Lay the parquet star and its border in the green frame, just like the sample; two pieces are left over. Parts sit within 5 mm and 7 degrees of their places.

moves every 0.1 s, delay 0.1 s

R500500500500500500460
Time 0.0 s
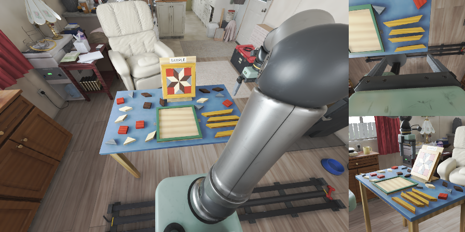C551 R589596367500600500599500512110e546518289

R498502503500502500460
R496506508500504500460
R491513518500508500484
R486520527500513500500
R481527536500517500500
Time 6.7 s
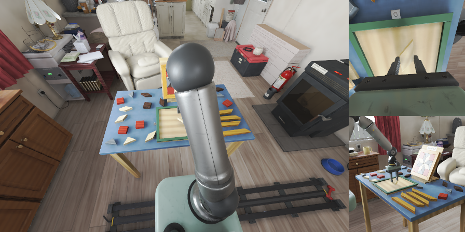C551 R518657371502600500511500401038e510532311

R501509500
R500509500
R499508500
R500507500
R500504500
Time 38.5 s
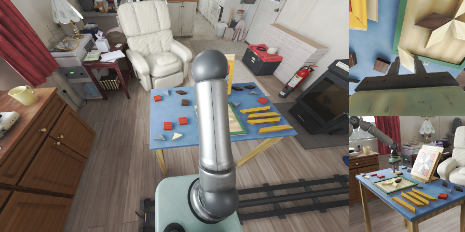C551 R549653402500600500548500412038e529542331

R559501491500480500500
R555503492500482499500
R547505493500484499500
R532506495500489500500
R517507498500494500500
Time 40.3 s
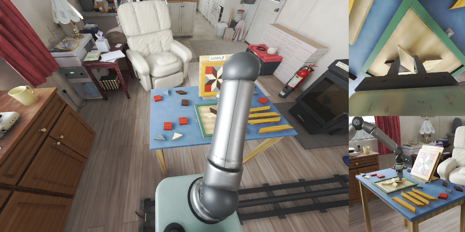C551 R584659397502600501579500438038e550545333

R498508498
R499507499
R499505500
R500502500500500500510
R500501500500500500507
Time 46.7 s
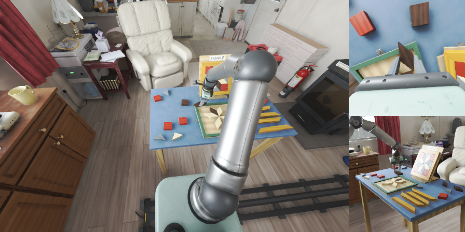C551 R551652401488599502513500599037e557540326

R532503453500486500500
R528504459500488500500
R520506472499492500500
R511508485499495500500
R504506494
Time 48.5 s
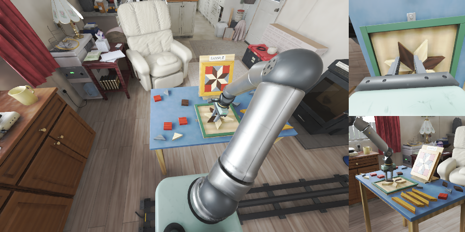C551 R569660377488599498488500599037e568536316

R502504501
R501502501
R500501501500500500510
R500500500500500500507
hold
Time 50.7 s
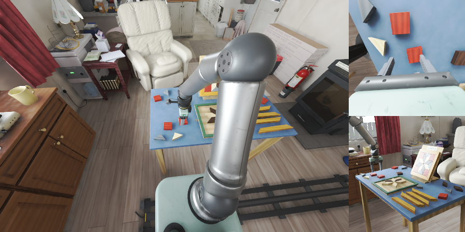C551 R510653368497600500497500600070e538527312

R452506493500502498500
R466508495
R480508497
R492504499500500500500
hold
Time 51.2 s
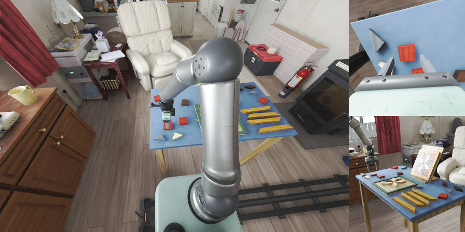C551 R491656365500600500499500600070e526530315

hold
hold
hold
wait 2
R500505500
R500510500
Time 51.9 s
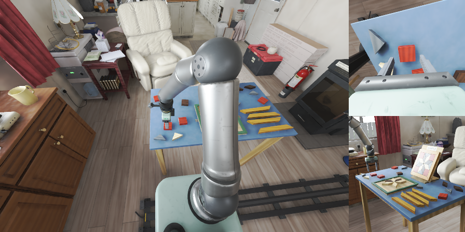C551 R491657365500600500499500600070e525530315

R501514500
R501515501
R500513500
R499509500
R500505500
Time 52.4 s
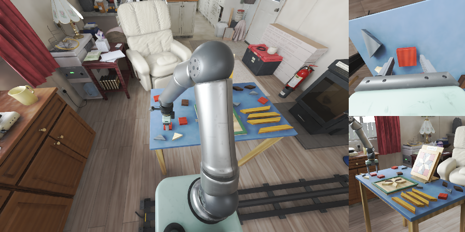C551 R491664365500600500499500600070e524533319

hold
R500501500
R500500500500501500480
hold
R500500500
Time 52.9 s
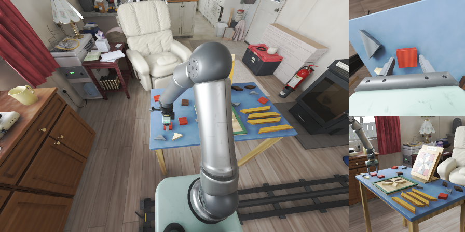C551 R491665365500600500500500600054e523534320

hold
hold
R500500500500500500496
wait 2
R500493500
R502485500
R513476500500499500500
R526473500500498500500
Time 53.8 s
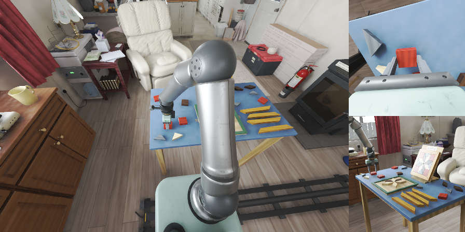C551 R492660365500600500499500600054e524533318

R543479499500498500500
R555487499499498500500
R560494499499497500500
R561498499500497499500
R561500498500498499500
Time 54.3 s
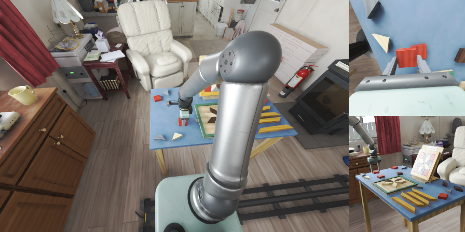C551 R519652365499600500495500600054e538526309

R561500499500498500500
R561500499500497500500
R560501499500497499500
R555503499500497499500
R547504499
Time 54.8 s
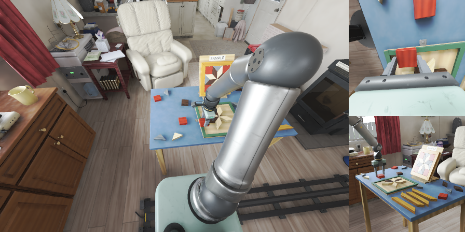C551 R552652365500600500490500599054e551525306

R532506500500499500500
R518507500
R507505500
hold
R500500500
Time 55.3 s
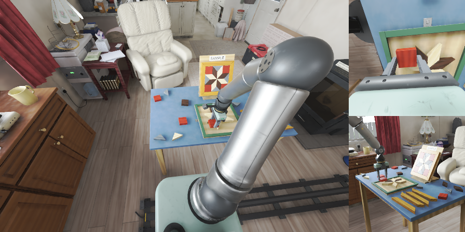C551 R565655365500600500488500599054e558527307

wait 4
R499503500
R499506499500500501500
R500508499
R500508500
R500509501
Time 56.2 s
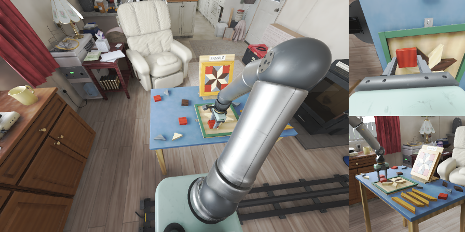C551 R565657365499600500488500599054e559528308

R501508501
R502506501
R501504502e498501504
R501502501
R500501500500500500510
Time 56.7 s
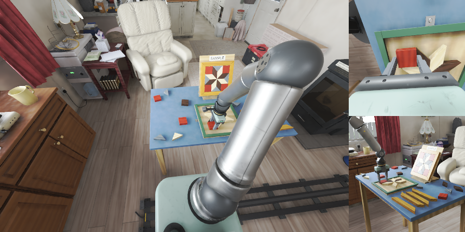C551 R565661365499600500488500599054e559530312

R500500500500500500507
R500500500
hold
hold
hold
R499493500
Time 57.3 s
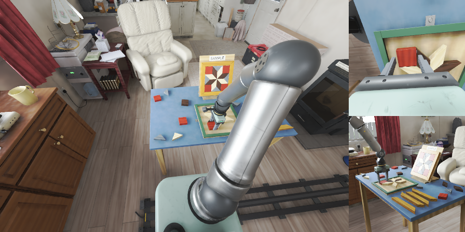C551 R565662365499600500488500599061e559530312

R496486499
R483483496500501500500
R466484492500502500493
R452487489500503500500
R445492487500504500500
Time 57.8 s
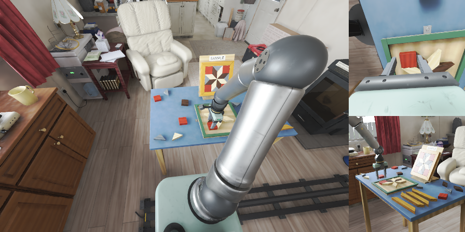C551 R557655363499600500489500599054e554526306

R443497487500504500500
R442499486500504500500
R442500486500504500500
R442500487500504500500
R443501487500504500500
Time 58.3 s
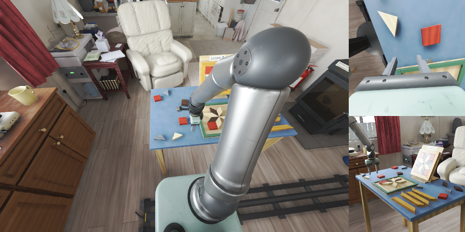C551 R526653356500600500497500600054e540522302

R442501486500503500500
R442501486500503500500
R443502487499504501500
R449504488499504501500
R456506490500503500500
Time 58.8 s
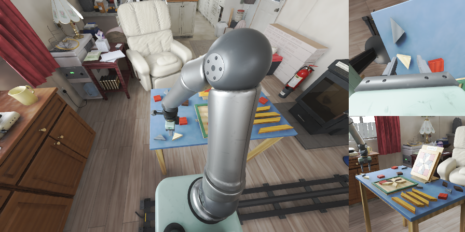C551 R495653348500600500504500600054e527523302

R469507493500502500500
R482508496
R493505499
hold
hold
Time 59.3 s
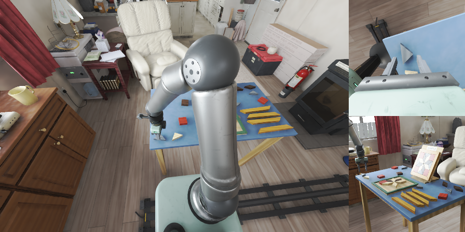C551 R480657344500600500508500600054e519526306

hold
hold
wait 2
R500504500
R500509500500501500500
R500513501
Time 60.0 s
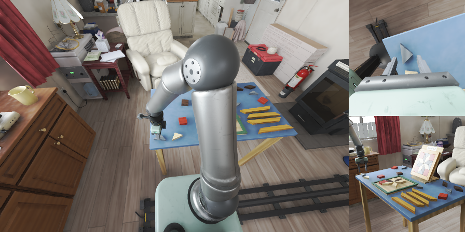C551 R480657344500600500507500600054e519527306

R500515501
R500513500
R500509500
R500505500
R500503500
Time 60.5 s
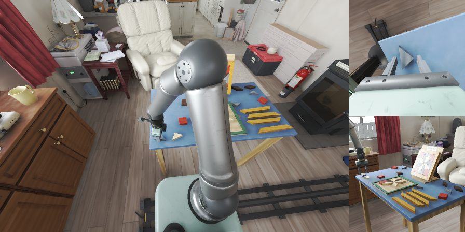C551 R480664344500600500508500600054e516530311

hold
hold
R500500500500500500480
hold
hold
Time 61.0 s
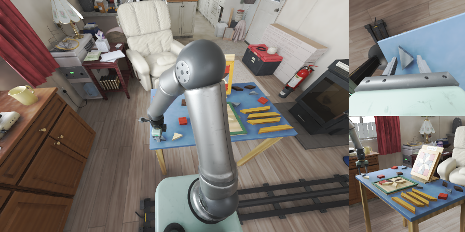C551 R480665344500600500508500600043e516530311

hold
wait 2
R500492500
R502484501500501500500
R512476506501506500500
R525474512500512500500
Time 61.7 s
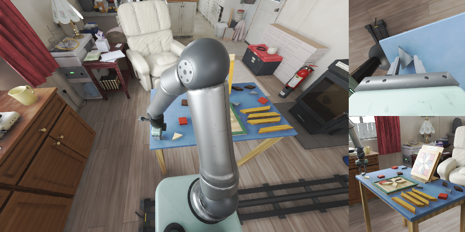C551 R480661344500600500509500600037e518528309

R540479517500519500500
R551488523500525500500
R556495525500527500500
R556498525500527500500
R556499525500527500500
